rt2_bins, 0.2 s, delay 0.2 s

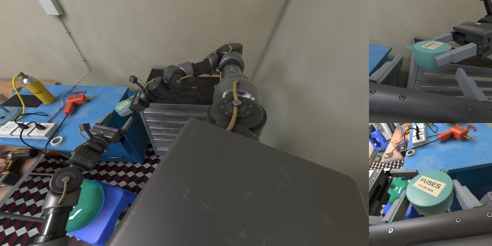R 540 -340 121, 78 37 -50, 44 -90 1, 81. L 535 -285 102, 22 -97 -2, -98 -22 0, 104. Camera 86 -69 533, 29 -57 -76, -89 -46 0

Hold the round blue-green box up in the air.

0 128 128 129 132 118 128 82 131 114 128 128 128 128 14
